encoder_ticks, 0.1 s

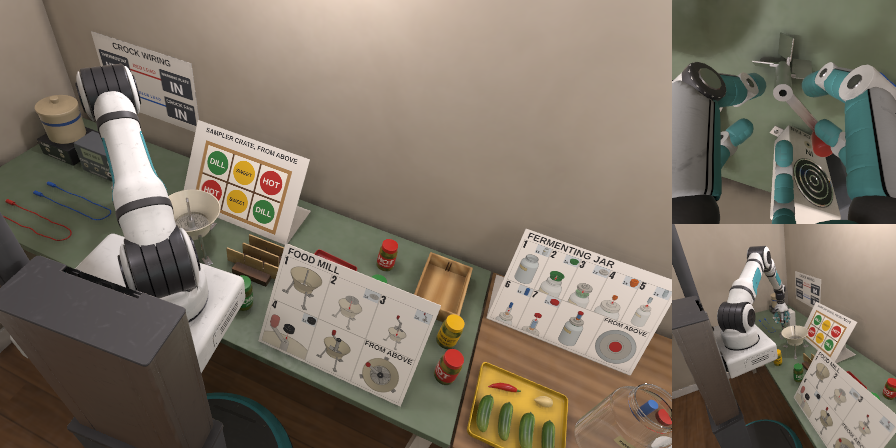R joints -46 56 77 0 46 -18, 505 458 934, 0 0 -100, 44 90 0, 59, tips 0 -37 147, 36 -11 147, 22 31 146, -22 31 147, -36 -12 147. Torso joints 806. Base. Camera -347 -399 1924, 69 16 -71, 32 -94 10
1529,2687,2928,2050,2574,1840,59,0,-37,147,36,-11,147,22,31,146,-22,31,147,-36,-12,147,806,0,0,2048

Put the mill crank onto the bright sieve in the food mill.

1531,2721,2910,2051,2558,1820,49,0,-31,145,28,-9,144,18,25,144,-17,24,144,-28,-9,144,806,0,0,2048
